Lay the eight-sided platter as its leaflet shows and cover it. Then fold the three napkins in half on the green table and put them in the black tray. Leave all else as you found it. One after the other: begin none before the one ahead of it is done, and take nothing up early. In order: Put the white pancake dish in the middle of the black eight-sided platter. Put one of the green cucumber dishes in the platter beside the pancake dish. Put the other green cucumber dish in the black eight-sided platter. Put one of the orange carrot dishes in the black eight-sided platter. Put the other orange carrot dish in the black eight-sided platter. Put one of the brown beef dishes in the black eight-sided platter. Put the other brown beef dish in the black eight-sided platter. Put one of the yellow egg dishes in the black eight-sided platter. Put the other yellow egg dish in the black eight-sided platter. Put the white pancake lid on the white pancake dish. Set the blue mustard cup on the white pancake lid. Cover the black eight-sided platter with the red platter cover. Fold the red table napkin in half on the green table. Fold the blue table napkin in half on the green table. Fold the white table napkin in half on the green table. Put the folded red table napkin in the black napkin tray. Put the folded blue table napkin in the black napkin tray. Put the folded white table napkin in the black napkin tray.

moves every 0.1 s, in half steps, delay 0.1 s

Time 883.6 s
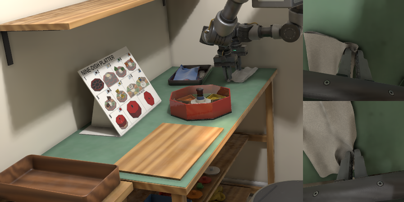C518 R596668870507600501410506543006e657612828 L578668830510599507410506543010e562595762

R507510501
R506508502 L498502499
R503506503501502498500 L497498497499500502500
R503502503502502501500 L496494499500500503500
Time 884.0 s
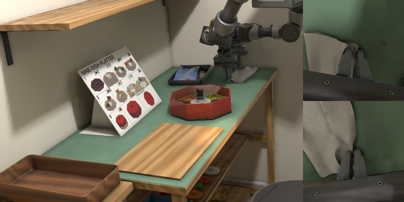C518 R596668870507600501410506543005e657612828 L577668830510599507410506543010e562595762

R502498504 L496496499499500504500
R499496504503500502490 L494496498499500504500
R495494506503500502500 L491490498501500506500
R495490506502500504500 L492488501
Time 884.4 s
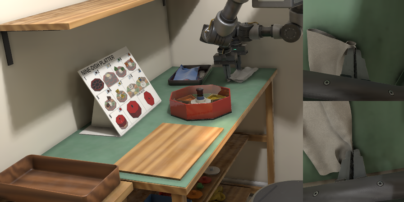C518 R596666870505600502410504543003e658612828 L577666830508599508410503543002e562595762

R495488506502500504500 L492488501502500504500
R495488506503500505500 L492488501501500506500
R495490506 L494488498
R498490506503500502500 L496488499500500503500
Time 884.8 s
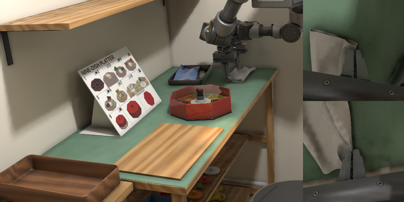C518 R595664871502600503410501543002e658612828 L575664830505599509410500543002e562595762

R499492504 L496492499500500503500
R499496504 L496496499
hold
hold
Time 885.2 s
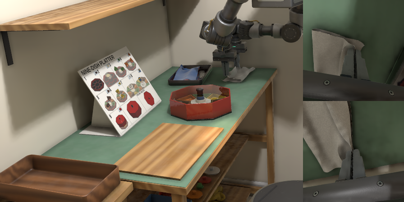C518 R594663871501600503410500543002e658612828 L575662830503599510410499543002e562595762

hold
R500498503502500501500
R497496503 L496498499499500502500
R495492503502500501500 L492494501500500503500
R492490504503500503500 L490492502
